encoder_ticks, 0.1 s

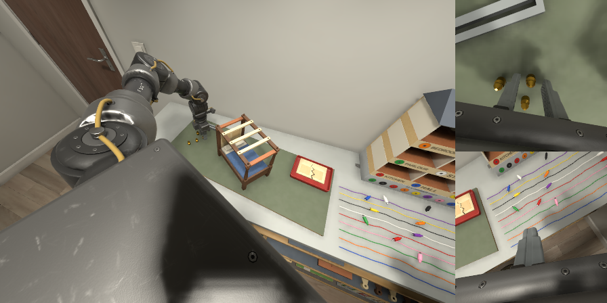R joints 116 55 -126 138 -58 -33 -21, 488 -320 1095, 57 6 -82, 9 -100 -1, 0. L joints 77 62 -122 68 -47 9 -91, 446 612 835, 0 0 -100, -22 -98 0, 35. Torso joints 846. Base. Head 46 53. Camera 102 54 1534, 42 43 -80, 72 -69 0
3372,2675,617,3617,1389,1672,1813,0,2928,2749,660,2822,1512,2154,1015,35,846,0,0,2048,2572,2652

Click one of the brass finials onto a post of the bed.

3372,2674,617,3617,1389,1672,1813,0,2928,2750,660,2824,1514,2150,1016,35,846,0,0,2048,2572,2652
